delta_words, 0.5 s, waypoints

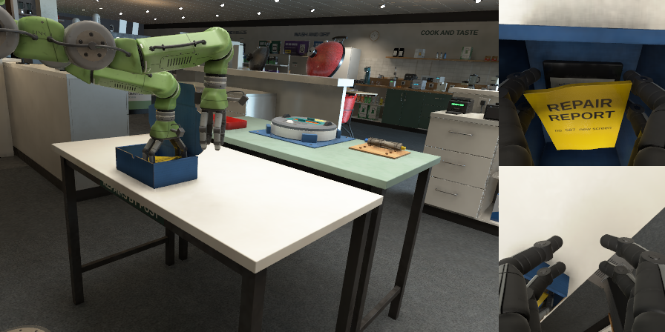R -87 217 947, 0 100 -1, -7 -1 -100, 43, tips 18 -30 147, 18 29 146, -18 30 146, -18 -29 146. L -255 341 1113, 0 100 0, -69 0 -72, 96, tips 18 56 147, 18 -56 147, -18 -56 147, -18 56 147. Base. Camera 389, 2 28 96, 100 -7 0

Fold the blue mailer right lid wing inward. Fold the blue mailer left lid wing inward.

R right 0 open 1t500499500i500500500m500500500 L down 8 tipaway 0 open 21t500510500i500490500m500490500r500511499 B500500500
